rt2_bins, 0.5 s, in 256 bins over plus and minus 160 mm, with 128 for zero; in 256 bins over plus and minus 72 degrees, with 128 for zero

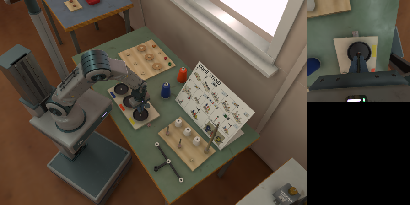R 321 280 90, 0 1 -100, -38 -92 -1, 7. Base. Camera 787 -326 1236, -30 49 -82, 85 52 0

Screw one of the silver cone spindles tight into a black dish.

0 127 127 122 128 128 128 254 128 128 128
